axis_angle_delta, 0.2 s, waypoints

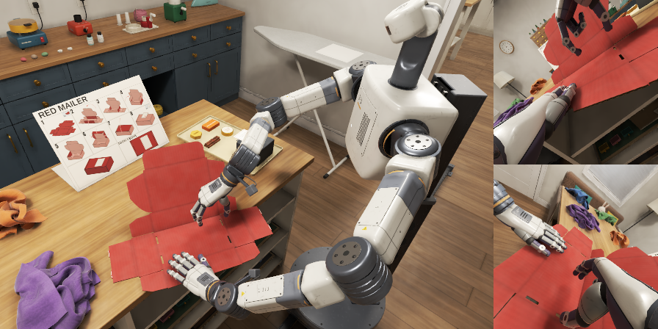R 569 146 883, 0 0 -100, 93 38 0, 72, tips 15 3 125, 24 90 126, 6 90 125, -10 40 66, -22 39 60. L 603 316 774, 25 -24 -94, -65 67 -35, 30, tips 56 -103 74, 27 -144 97, 4 -154 102, -17 -145 97, -40 -123 85. Base. Camera 512 856 1683, -4 -77 -63, -100 1 5

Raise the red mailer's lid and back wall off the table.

right position: 1.2 0.3 -4.2; rotation: 0.54 -0.84 0.08 0.5; gripper: 7.2; thumb: 0.0 0.0 0.0; index: 0.0 0.0 0.0; middle: 0.0 0.0 0.0; ring: 0.0 0.0 0.0; little: 0.1 0.0 -0.1
left position: -0.1 0.2 -0.2; rotation: 0.57 0.81 0.11 2.0; gripper: 1.5; index: 0.0 0.1 0.2; middle: 0.0 1.1 1.1; ring: -0.1 0.1 0.1; little: 0.0 0.0 0.0
base: 0.0 0.0 0.0
